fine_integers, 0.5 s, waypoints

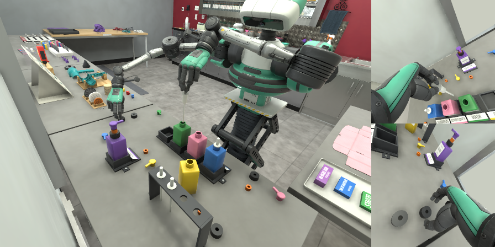R 539 -461 47, 1 2 -100, 64 76 2, 57, tips 15 11 124, 24 83 125, 6 83 125, -10 40 66, -21 39 60. L 463 -50 320, 8 1 -100, -98 -17 -8, 2, tips 15 -37 124, 24 -53 126, 6 -54 125, -10 -42 59, -22 -41 53. Base. Camera 901 392 561, -61 -59 -53, -73 68 8
53857,-46094,4685,-10775,-29496,-302,5715,1475,1068,12432,2371,8273,12536,603,8295,12543,-963,4023,6568,-2076,3874,5952,46266,-5006,32016,-23511,19844,-851,154,1490,-3704,12394,2406,-5345,12567,644,-5372,12504,-1016,-4190,5868,-2178,-4057,5303,0,0,0

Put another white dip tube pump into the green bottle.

53831,-46028,4710,-10781,-29530,-255,5702,1467,1059,12432,2375,8246,12536,607,8264,12540,-968,4019,6533,-2129,3877,5979,43428,-8152,30548,-23549,19891,-817,0,1583,-4272,12219,2305,-4970,12438,619,-5184,12371,-1047,-4118,5925,-2125,-4062,5336,-12,-3,0
